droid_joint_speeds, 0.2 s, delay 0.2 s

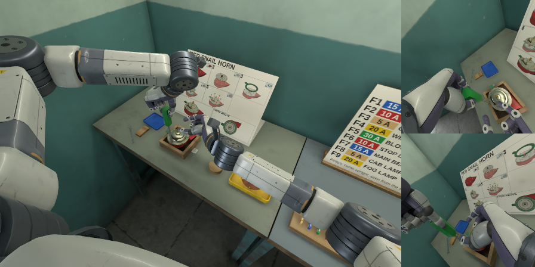R joints 53 2 -83 79 -5 -24 140, 534 282 164, -5 95 -31, 100 5 0, 22, tips 15 21 124, 15 73 125, 6 43 74, -10 40 66, -22 39 59. L joints 97 54 -104 110 64 -107 134, 518 340 216, 2 1 -100, -17 -98 -1, 11, tips 15 -28 124, 15 -64 125, 6 -45 63, -10 -43 56, -22 -41 51. Torso joints 776. Base. Head 24 48. Camera 122 32 646, 61 27 -74, 41 -91 0

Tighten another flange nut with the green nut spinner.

[0.00, 0.00, 0.00, 0.00, 0.00, 0.00, 0.00, 0.77, 0.000, 0.000, 0.000, 0.000, 0.000, 0.000, 0.000, 0.000, 0.000, 0.000, 0.000, 0.000, 0.000, 0.000, 0.000, -0.01, 0.00, 0.01, -0.02, 0.00, 0.02, 0.00, 1.00, 0.000, 0.000, 0.000, 0.000, 0.000, 0.000, 0.000, 0.000, 0.000, 0.000, 0.000, 0.000, 0.000, 0.000, 0.000, 0.000, 0.000, 0.000, 0.00, 0.00, 0.00]
